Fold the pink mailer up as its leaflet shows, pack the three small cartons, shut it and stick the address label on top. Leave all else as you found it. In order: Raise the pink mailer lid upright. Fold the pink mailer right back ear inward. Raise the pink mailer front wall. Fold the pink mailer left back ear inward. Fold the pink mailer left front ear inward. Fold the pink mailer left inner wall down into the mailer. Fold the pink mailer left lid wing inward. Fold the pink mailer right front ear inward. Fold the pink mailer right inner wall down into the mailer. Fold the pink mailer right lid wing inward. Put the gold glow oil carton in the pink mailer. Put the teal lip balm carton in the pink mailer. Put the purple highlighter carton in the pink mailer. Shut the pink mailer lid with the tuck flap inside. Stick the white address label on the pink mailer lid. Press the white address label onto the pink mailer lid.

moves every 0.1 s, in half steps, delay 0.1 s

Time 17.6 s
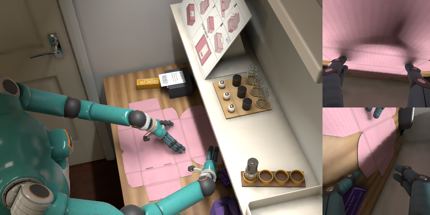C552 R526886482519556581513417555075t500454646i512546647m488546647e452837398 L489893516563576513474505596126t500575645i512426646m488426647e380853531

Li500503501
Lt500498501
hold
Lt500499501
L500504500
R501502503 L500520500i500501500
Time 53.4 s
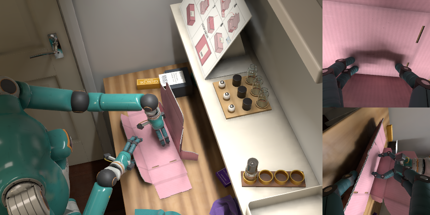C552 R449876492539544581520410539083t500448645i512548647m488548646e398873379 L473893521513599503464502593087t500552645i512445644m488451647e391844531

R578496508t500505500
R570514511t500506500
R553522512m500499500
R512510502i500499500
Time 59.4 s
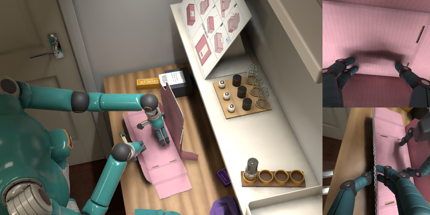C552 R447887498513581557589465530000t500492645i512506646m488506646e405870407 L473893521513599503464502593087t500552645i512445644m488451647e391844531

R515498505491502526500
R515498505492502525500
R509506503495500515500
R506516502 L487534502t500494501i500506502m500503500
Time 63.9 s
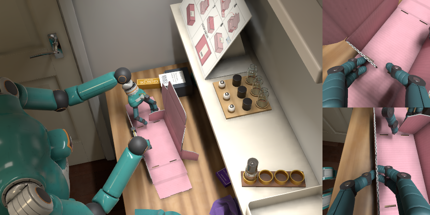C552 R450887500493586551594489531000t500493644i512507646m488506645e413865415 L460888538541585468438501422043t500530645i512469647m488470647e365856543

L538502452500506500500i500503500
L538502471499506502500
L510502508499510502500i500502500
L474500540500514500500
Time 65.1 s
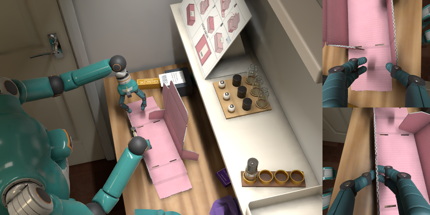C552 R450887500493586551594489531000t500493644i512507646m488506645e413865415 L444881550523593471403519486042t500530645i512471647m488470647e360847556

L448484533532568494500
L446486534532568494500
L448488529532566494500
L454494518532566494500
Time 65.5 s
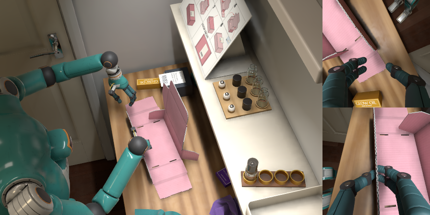C552 R450887500493586551594489532000t500493644i512507646m488506645e413865415 L432877557517597485411521539043t500530645i512471647m488470647e352841565

L464502500532568494500
L471510486532568494500
L477520475532568494500
L482526473529562495500
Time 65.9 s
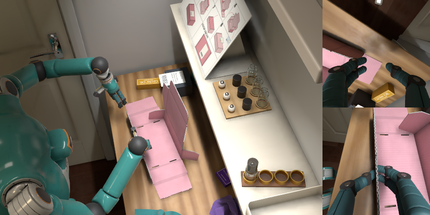C552 R450887500493586551594489531000t500493644i512507646m488506645e413865415 L424877556519598501442510581043t500530645i512471647m488470647e343837570

L491520482518538498500
L499508496507514498500
L502502501
hold
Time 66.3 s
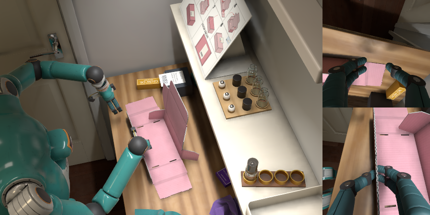C552 R450887500493586551594489532000t500493644i512507646m488506645e413865415 L422880553522597508463501593043t500530645i512471647m488470647e339836571

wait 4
L504500501
hold
hold
L501502503
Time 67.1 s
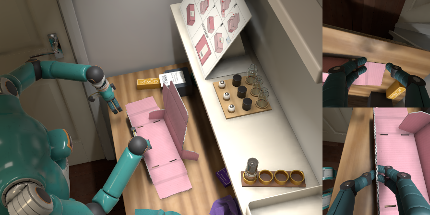C552 R450887500493586551594489531000t500493644i512507646m488506645e413865415 L423880553522597508463501593043t500530645i512471647m488470647e340836571

L503514497499504502500
L510534489501508504500
L531538490502508505500
L561522506500506506500
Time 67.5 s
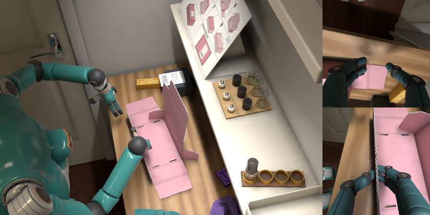C552 R450887500493586551594489531000t500493644i512507646m488506645e413865415 L424884551520598507466500594043t500530645i512471647m488470647e341837570

L580508513497502508500
L583506503497500509500
R499530497 L577508484497500509500m500500499
L568506462499500508500m500499499
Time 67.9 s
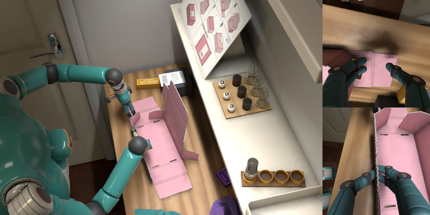C552 R451887500493586551594489531000t500493644i512507646m488506645e413865415 L440886552515599505468500595042t500530645i512471647m488471647e356837566

L554504447499498508500
L541504436497498508500
L524504436497500508500i500498500
L508502446497500508500
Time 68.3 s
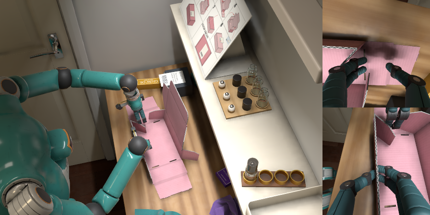C552 R450887500493586551594489531000t500493644i512507646m488507645e413865415 L450887540509600504468499595042t500530645i512471646m488470646e372837559

L501502479499500504500t500501500i500498500
L507502523502500494500i500498500
L503500560504500489500
L490494579505500485500e450500534
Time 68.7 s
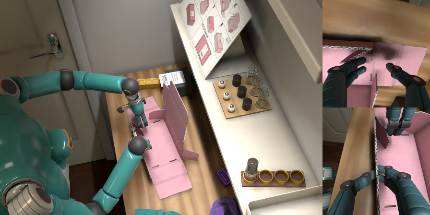C552 R450887500493585551594489531000t500493644i512507646m488507645e413865415 L451887539509600504468499595044t500531645i512469646m488470646e375838556

L476484581500496483500
L466478573489488482500
L460476562475474481500i500501500
L456480548460460480500
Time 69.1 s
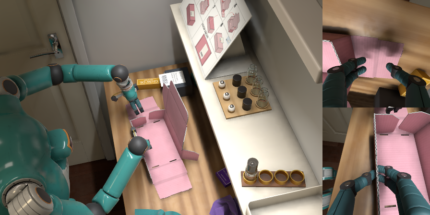C552 R450887500493585551594489531000t500493644i512507646m488507645e413865415 L445883554522598501462507592044t500531645i512469646m488470646e362837564

L462486544451454481500
L471498547448452480500
L482520551448452480500
L488546553450454481500
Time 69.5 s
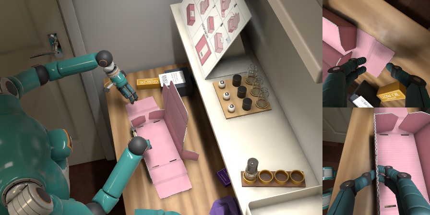C552 R450887500493585551594489531000t500493644i512507646m488507645e413865415 L438880564540589478438544565044t500531645i512470646m488470646e344841567

L493554540463466485500
L498544518
L502526505
L502512501500500500500
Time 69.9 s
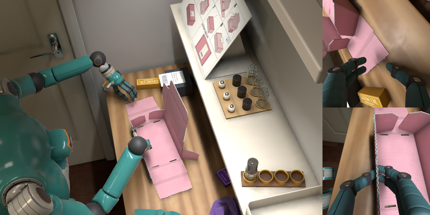C552 R450887500493586551594489531000t500493644i512507646m488507645e413865415 L437889570552579468432561541044t500531645i512470646m488470646e336848562

hold
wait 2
L502508501t500502501m500500501
L504510501
hold
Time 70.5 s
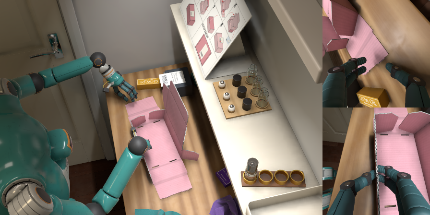C552 R450887500493585551594489531000t500493644i512507646m488507645e413865415 L436890570553579469432561541043t500530645i512470646m488470646e336848562

Lt500504501
Lt500505501
hold
Lt500506501
hold
Lt500507501e503508492
Lt500507502e510524478
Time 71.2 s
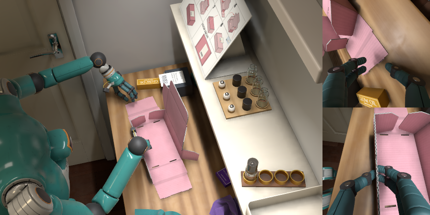C552 R450887500493585551594489531000t500493644i512507646m488507645e413865415 L437890570552579469432561541042t500529645i512470646m488470647e337848562

Lt500507502e517536463
Lt500507502e521540457
Le526538454
Lt500508501e529534453
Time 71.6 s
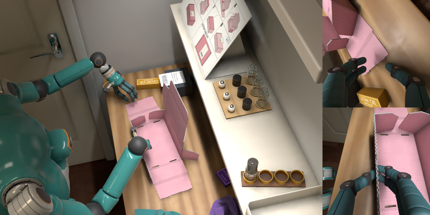C552 R450887500493585551594489531000t500493644i512507646m488507645e413865415 L437890570553579469432561541043t500530645i512470646m488470647e340854556

L503510499e526526462
Le514514477
hold
Lt500508502
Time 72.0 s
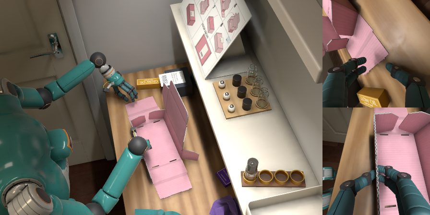C552 R450887500493585551594489531000t500493644i512507646m488507645e413865415 L437890570553579469432561541043t500530645i512470646m488470647e345859549

L502510501t500509502
hold
L507508492
L516508478500502500500
L521508465t500508501
L519508462
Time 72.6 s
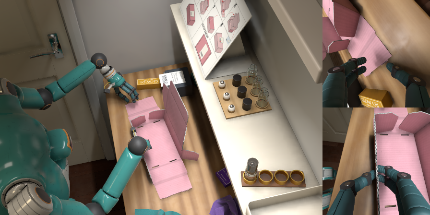C552 R450887500493586551594489531000t500493644i512507646m488507645e413865415 L438889568552579469433561542045t500532646i512470646m488470647e345859549

L515506469
L509502474t500503501
L506496477t500499501
L506490477t500495500
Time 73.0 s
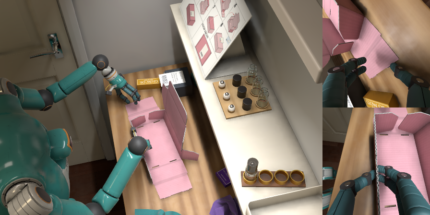C552 R450887500493586551594489531000t500494644i512507646m488507645e413865415 L440888565552580471433560543054t500542646i512470646m488470647e346859548

L508482477t500491500
L510478476t500487499
L510476472t500484499
L512478464t500480498
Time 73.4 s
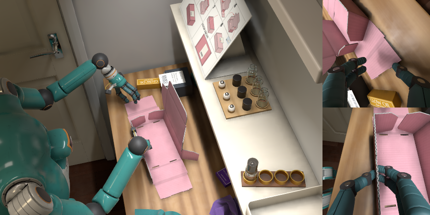C552 R451887499493586551594489531000t500494644i512507646m488507645e413865415 L440883563552580471433560544059t500546647i512470646m488470647e347859548

L516482459t500478497
L513484475t500494499
L510486478t500503500
L511490474t500505501
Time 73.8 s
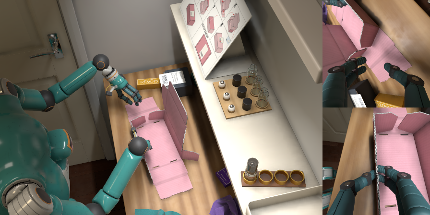C552 R451887499493586551594489531000t500494644i512507646m488507645e413865415 L443879556552579469433561542039t500527645i512470646m488470647e348860547

L506490477513512498500
L496484488541532493500
L483484507560548491500e478486528
L475494523569552490500
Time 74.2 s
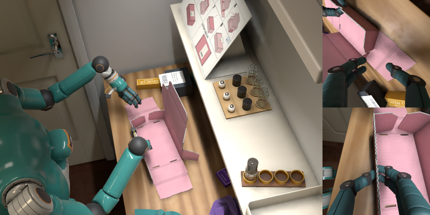C552 R451887499493586551594489531000t500494644i512507646m488507645e413865415 L443875552551583477443553563044t500531645i512470646m488470647e348859548

L470508551569554490500
L460522590567554489500
L459532606567552489500
L465538600569552490500
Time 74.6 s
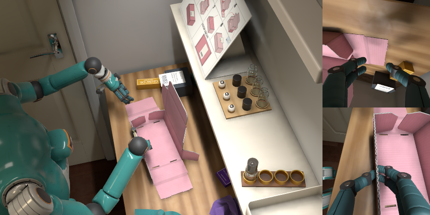C552 R451887499493586551594489531000t500494644i512507646m488507645e413865415 L435877566553585500478513597044t500531645i512470646m488470647e337854556

L484538571569554490500i500501500m500501500e437482512
L502534537567554489500e453494501
L516534508569554490500
L526532492569552490500
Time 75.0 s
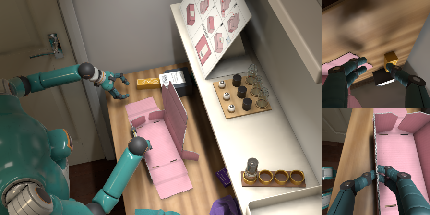C552 R451887499493586551594489531000t500494644i512507646m488507645e413865415 L433884579564575519515464592043t500531645i512470646m488470647e322849560

L525522490552540490500
L513512494525520496500
hold
L502502501
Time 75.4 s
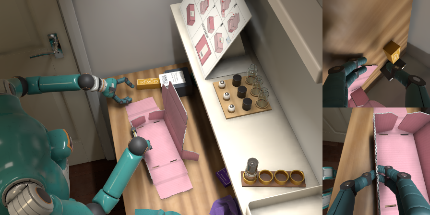C552 R451887499493586551594489531000t500494644i512507646m488507645e413865415 L436888577572564525532437570043t500531645i512471646m488471647e320849559

L502504501498500499500
hold
hold
L496498511471478505500
L492494518444456510500e525508496
